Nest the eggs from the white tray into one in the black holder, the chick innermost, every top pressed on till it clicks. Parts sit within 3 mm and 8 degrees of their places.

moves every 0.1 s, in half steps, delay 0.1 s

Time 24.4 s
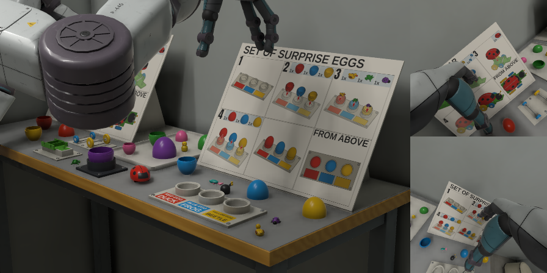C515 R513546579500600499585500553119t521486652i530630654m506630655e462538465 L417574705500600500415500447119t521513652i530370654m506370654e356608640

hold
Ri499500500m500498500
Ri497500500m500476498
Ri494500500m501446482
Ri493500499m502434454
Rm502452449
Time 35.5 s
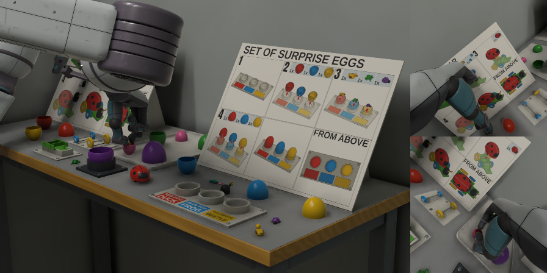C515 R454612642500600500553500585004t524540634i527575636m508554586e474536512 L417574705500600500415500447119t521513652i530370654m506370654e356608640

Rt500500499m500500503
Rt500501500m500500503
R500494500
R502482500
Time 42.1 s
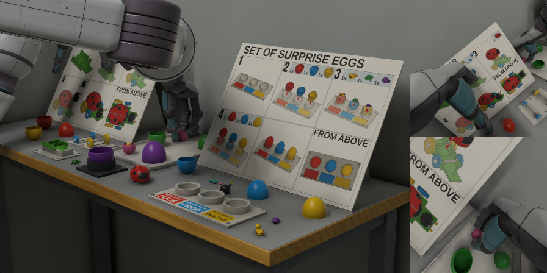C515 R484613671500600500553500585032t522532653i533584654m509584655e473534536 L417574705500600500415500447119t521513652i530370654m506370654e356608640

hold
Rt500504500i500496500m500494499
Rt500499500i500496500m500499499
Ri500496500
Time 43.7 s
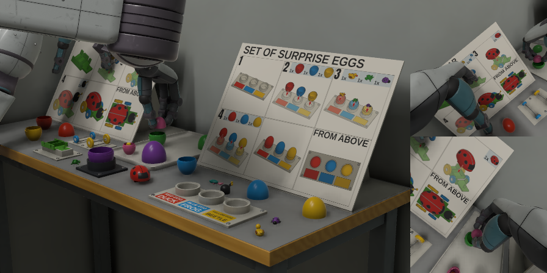C515 R469601657500600501564499577022t522536653i534579654m509578654e475529525 L417574705500600500415500447119t521513652i530370654m506370654e356608640

R427508429498518500500
R443516447498512500500
R462518466498508502500
R481514483
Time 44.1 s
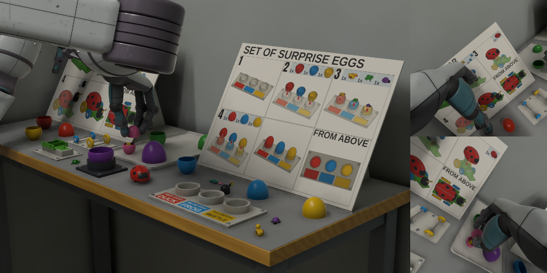C515 R455602643500600501573499569021t522537653i534579654m509578655e475533517 L417574705500600500415500447119t521513652i530370654m506370654e356608640

R494508494498502500500
hold
hold
hold
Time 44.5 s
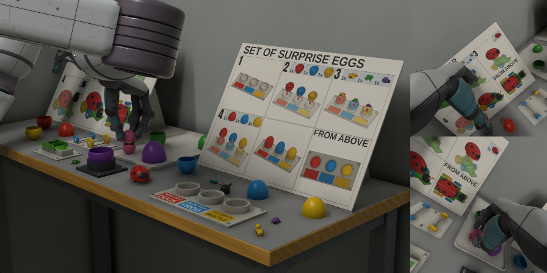C515 R453604642500600500574500568022t522536654i534579654m509578655e475534516 L417574705500600500415500447119t521513652i530370654m506370654e356608640

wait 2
R500518500
R500532500
R500526500
R500508500
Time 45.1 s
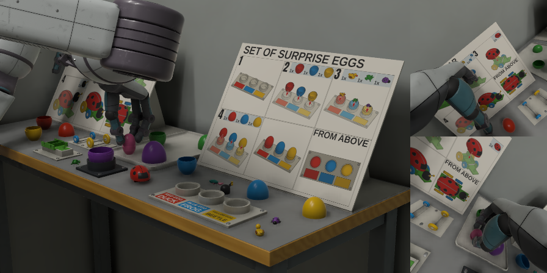C515 R453607642500600500574500568022t522536654i534579654m509578655e474536517 L417574705500600500415500447119t521513652i530370654m506370654e356608640

hold
hold
hold
R502508498t501513496i499495499m499493497
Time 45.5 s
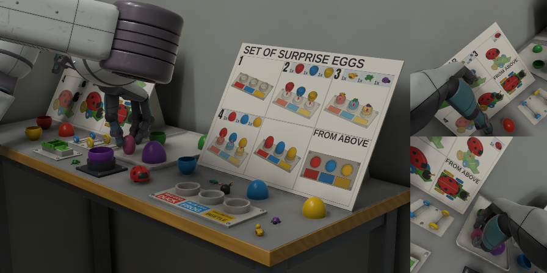C515 R453608642500600501574500568022t522536654i534579654m509578655e474536517 L417574705500600500415500447119t521513652i530370654m506370654e356608640

R502510498t502522493i498491497m499489495
R502512498t503527491i498488497m499486494
R502514498
R502518498
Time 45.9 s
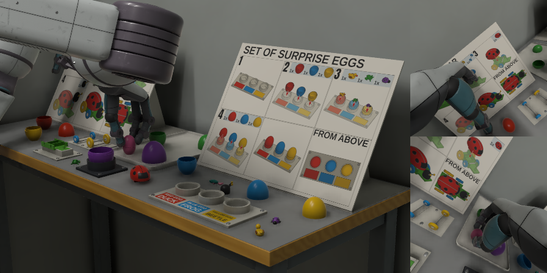C515 R453608642500600501573499568020t522537653i534578654m509578654e474536517 L417574705500600500415500447119t521513652i530370654m506370654e356608640

R500520498i498488496
R500522498
R502524498
R502524498
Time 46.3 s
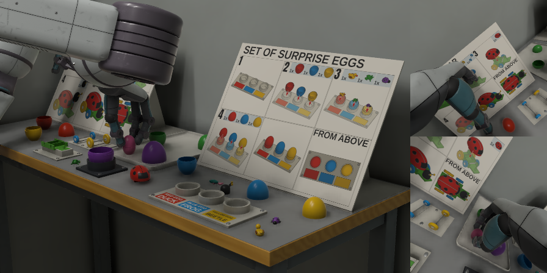C515 R453608642501600501574499568020t522537653i534578654m509578654e474537517 L417574705500600500415500447119t521513652i530370654m506370654e356608640

R500524498
hold
hold
R502516498t502524492i498489497m500488496
R502502498t501519495i499492498m500491497
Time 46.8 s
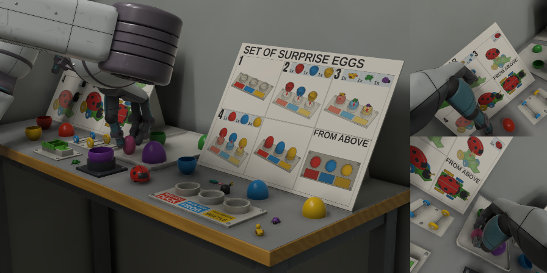C515 R453608642501600501574499568020t522537653i534578654m509578654e474537517 L417574705500600500415500447119t521513652i530370654m506370654e356608640

R508478504t501515496i499494498m500492497
R517452515t501512497i499495499m500493498
R532440533t501510498i499496499m500494498
R544450546t500509498
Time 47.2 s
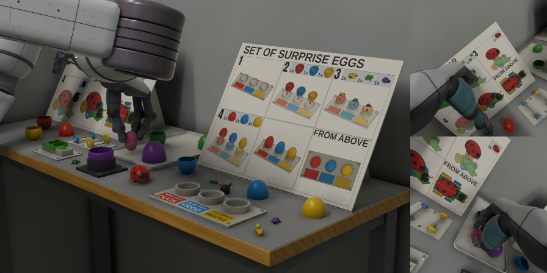C515 R455603644500600500574500568020t522537653i534578654m509578655e475534517 L417574706500600500415500447119t521513652i530370654m506370654e356608640

R553474554t500508498i499496499m499495498
R555494555t500508498
R544506542t500507498i499497499
R527506527
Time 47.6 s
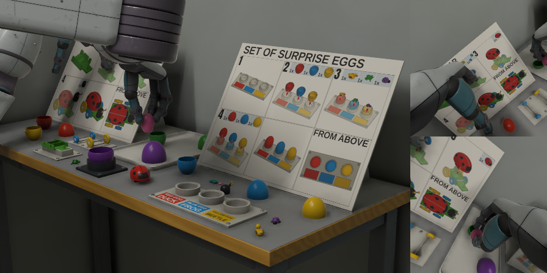C515 R465597654500600500574500568021t522537653i534579655m509578655e475530525 L417574705500600500415500447119t521513652i530370654m506370654e356608640

R513504511i500497499
R502502504m500496498
Rt500507499m500496499
hold
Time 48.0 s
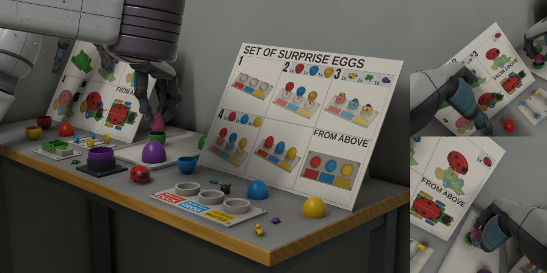C515 R469598658500600500574500568021t522536653i534579654m508578654e475530528 L417574705500600500415500447119t521513652i530370654m506370654e356608640

hold
hold
hold
R500506500
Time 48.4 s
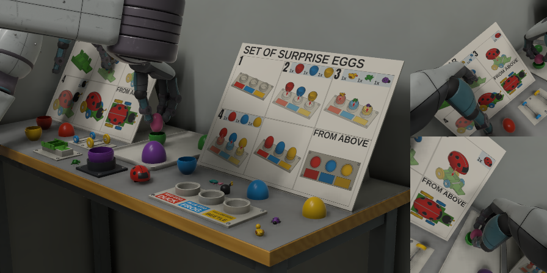C515 R469598658500600500574500568022t522536654i534578654m509578655e475530528 L417574705500600500415500447119t521513652i530370654m506370654e356608640

R502512500
R502524500
R500534502
R500532502
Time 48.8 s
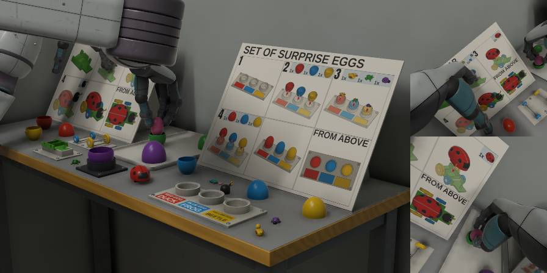C515 R469601658500600500574500568022t522536654i534578654m509578655e475531528 L417574705500600500415500447119t521513652i530370654m506370654e356608640

R500522500
R500510500
hold
hold
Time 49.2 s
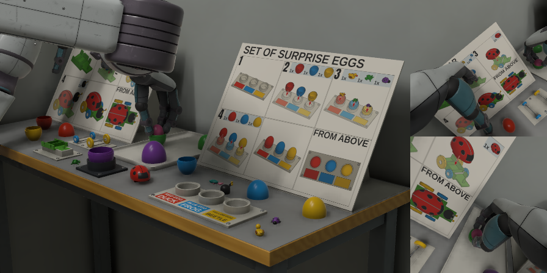C515 R469605658500600500574500568021t522536654i534578654m508578655e474534528 L417574705500600500415500447119t521513652i530370654m506370654e356608640

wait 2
Rt500503499i500499500m500498499
Rt500501500i500500501m500499500
Rt500499500i500501500m500501500
hold
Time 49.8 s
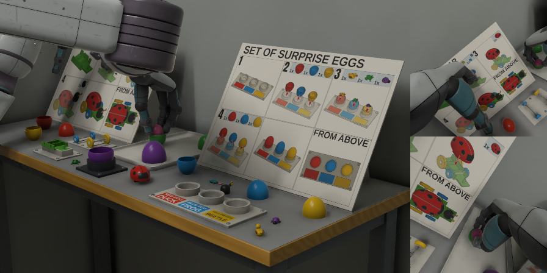C515 R469605658500600500574500568022t522535654i534579655m508578655e474534528 L417574705500600500415500447119t521513652i530370654m506370654e356608640

Rt500499500i500502499m500502500
Rt500499500m500502500
Ri500502500m500503500
Ri500501500
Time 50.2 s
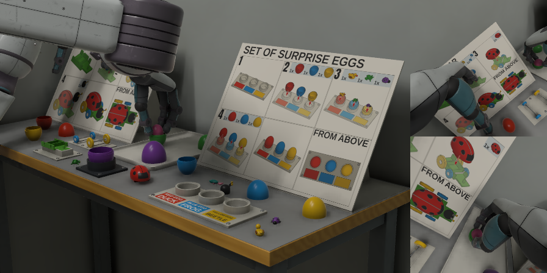C515 R469605658500600500574500568026t522534654i534580654m508579654e474534528 L417574705500600500415500447119t521513652i530370654m506370654e356608640

R500496500t500497500i500502501m500504501
R500486500t500494499i500506500m500509500
R510472498t500492499i500509500m500511500
R524464495t500493500m500507500
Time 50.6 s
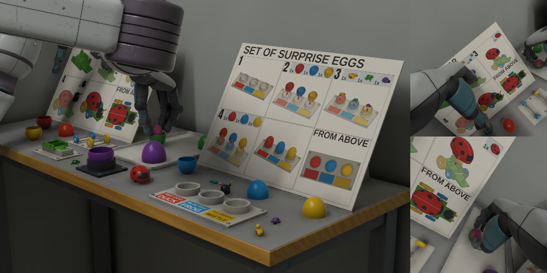C515 R469604658500600500574500568032t521531654i534583655m509584655e474533528 L417574705500600500415500447119t521513652i530370654m506370654e356608640

R548470492t500496500
R575486486
R595500481
R601508481e505486478
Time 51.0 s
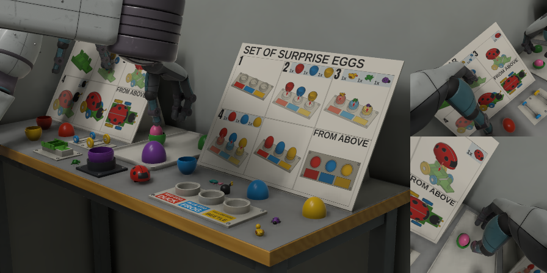C515 R479598656500600500574500568046t521525653i534591654m509592655e475529525 L417574705500600500415500447119t521513652i530370654m506370654e356608640

R587516484
R565524487500500500500
R540522492
R518512497
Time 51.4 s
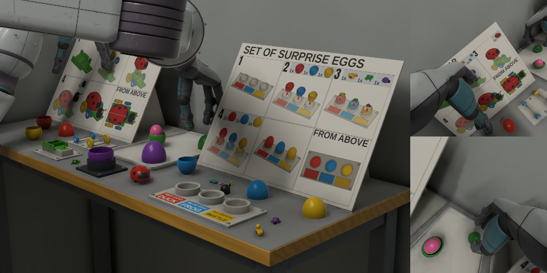C515 R497602653499600500574501568046t521525653i534591654m509592655e476528521 L417574705500600500415500447119t521513652i530370654m506370654e356608640

hold
hold
hold
hold
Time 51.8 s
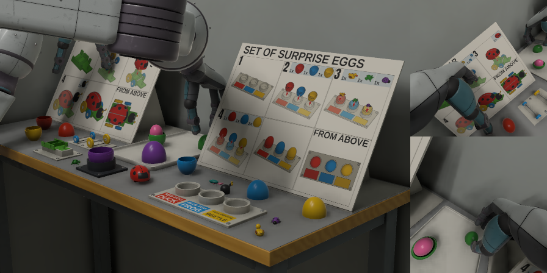C515 R500603652500600500574500568046t521525653i534591654m509592655e476529521 L417574705500600500415500447119t521513652i530370654m506370654e356608640

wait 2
R500508500
R500516500
R498530500
R500538500
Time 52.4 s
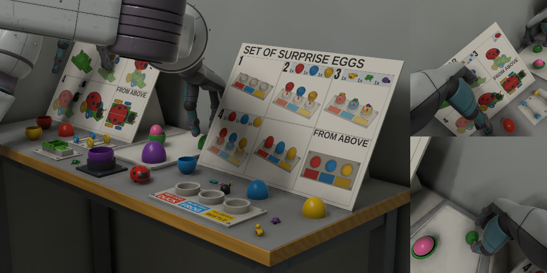C515 R500605652500600500574500568046t521525653i534591654m509592655e476530521 L417574705500600500415500447119t521513652i530370654m506370654e356608640

R500534500
R502522500
R500512498
hold
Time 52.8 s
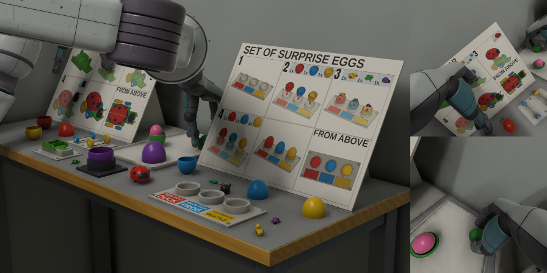C515 R500611652500600500574500568046t521525653i534591654m509592655e475533522 L417574705500600500415500447119t521513652i530370654m506370654e356608640

R500500500
hold
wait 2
Rt500504500i500497500m500496500
Rt500506500i500496500m500494500
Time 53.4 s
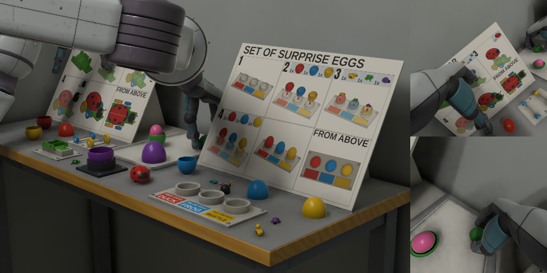C515 R500612652500600500574500568046t521525653i534591654m509592655e475533522 L417574705500600500415500447119t521513652i530370654m506370654e356608640

Ri500496500
Rt500504500i500496500m501494499
Rt500499500i500496500m501499499
Ri500495500
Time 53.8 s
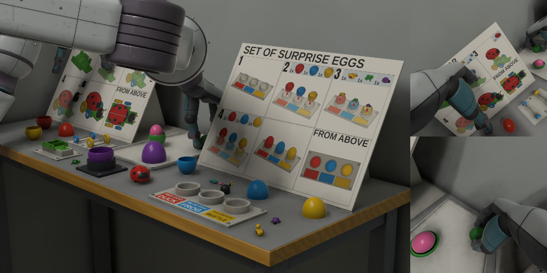C515 R500612652500600500574500568036t522530653i534586654m509586655e475533522 L417574705500600500415500447119t521513652i530370654m506370654e356608640

Rt500503500i499500500m500498500
Rt501508499i499500500m499496500
R500496500t500506499i499501500m500498500
R498492500t500505499m500498499
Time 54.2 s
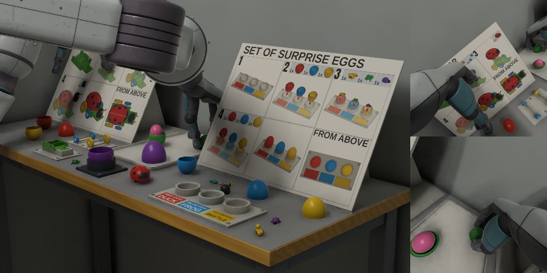C515 R500612652500600500574500568035t522530653i534585655m509585655e475533522 L417574705500600500415500447119t521513652i530370654m506370654e356608640

R490476502i500498499
R476458503t500505499i500497499m500496499
R458442508
R438438511t500506499
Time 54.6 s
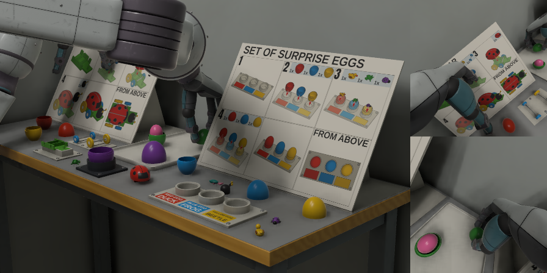C515 R497607653500600500574500568034t522530653i533585654m509585654e475531521 L417574705500600500415500447119t521513652i530370654m506370654e356608640

R425444516
R419460516t500507499i500497500m500496499
R421478516
R431496513m500495499
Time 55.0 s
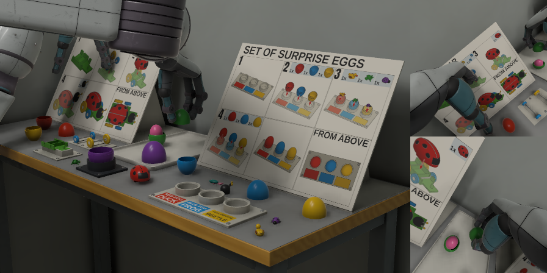C515 R482596655500600500574500568034t522531653i534585654m509585655e476527523 L417574705500600500415500447119t521513652i530370654m506370654e356608640

R444510511
R464516508
R482512503
R492506500
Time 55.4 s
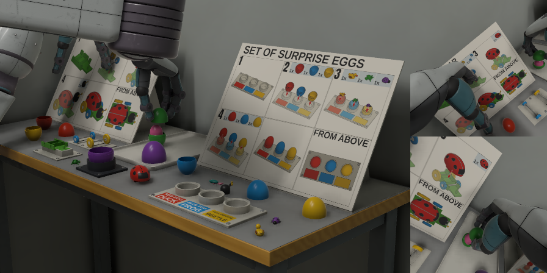C515 R470596658500600500574500568033t522531653i534584655m510584655e475529527 L417574705500600500415500447119t521513652i530370654m506370654e356608640

hold
hold
hold
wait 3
R500510500
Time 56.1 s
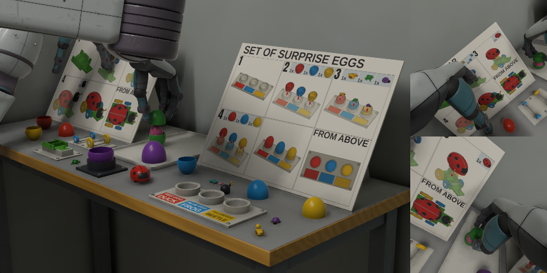C515 R469597658500600500574500568033t522530653i534584655m510584655e475529528 L417574705500600500415500447119t521513652i530370654m506370654e356608640

R500520500
R498530500
R500534502
R500530502
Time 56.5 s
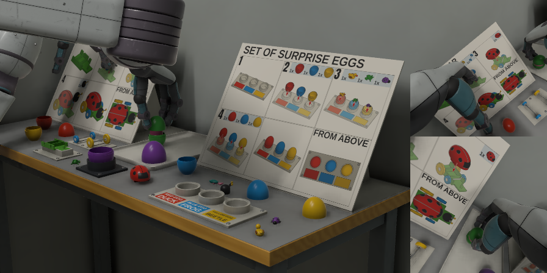C515 R469602658500600500573500568034t522530653i534584655m510584655e475531528 L417574705500600500415500447119t521513652i530370654m506370654e356608640

R500520500
R500512500
R500512498
hold
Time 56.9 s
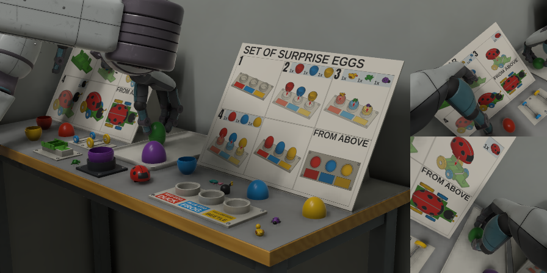C515 R469605658500600500573500568034t522530653i534584655m509584655e474533528 L417574705500600500415500447119t521513652i530370654m506370654e356608640

hold
Rt500510498i499496499m499494498
R500514500t501519495i499492498m499490496
R500516500t502528492i499488497m499486495
R502518498
R502522498
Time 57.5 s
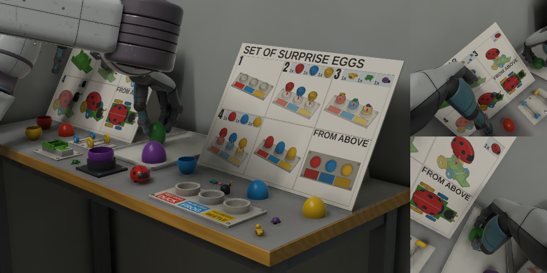C515 R469605658500600500573500568032t521531653i534583654m509583654e474534528 L417574705500600500415500447119t521513652i530370654m506370654e356608640

R502524498i498489497
R502528498m500487496
R502530498
R502528498
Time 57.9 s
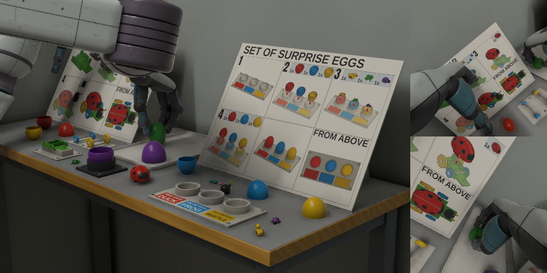C515 R469606658500600501573499568032t521531653i534583654m509583654e474534528 L416574705500600500415500447119t521513652i530370654m506370654e356608640

R500530498
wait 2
R502518498t502525493i498490497m499488496
R500502496t502520495i499492498m499491497
R495474488t502516497i499494499m500492498
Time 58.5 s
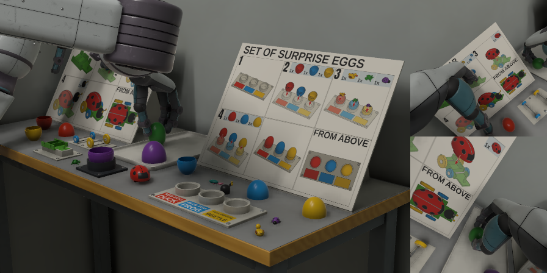C515 R469606658500600501573499568032t521531653i534583654m509584654e474534528 L416574705500600500415500447119t521513652i530370654m506370654e356608640

R487444477t501513497i499495499m500493498
R472428453t501512497i499495499m500494498
R455438430t500510498i499496499m500494498e509462445
R446464414t500509498m500495498
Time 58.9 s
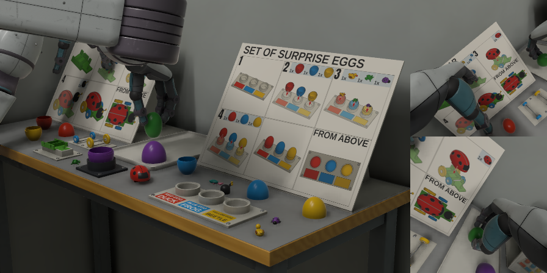C515 R466596653500600500574500568033t522531653i534584654m509584655e476529523 L417574706500600499415500447119t521513652i530370654m506370654e356608640

R444488409
R441502405t500509498i499497499
R439502405t500508499m500496499
R441502407
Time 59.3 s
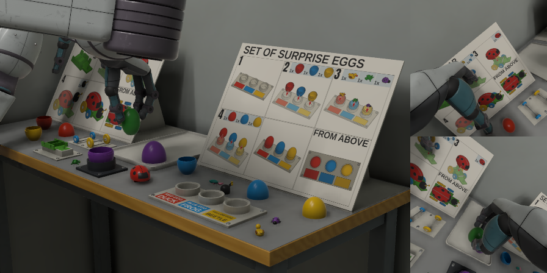C515 R454591634500600501574499568033t521530653i534584654m509584654e476527508 L417574705500600500415500447119t521513652i530370654m506370654e356608640

R446504414
R459508436
R474510459
R487510481
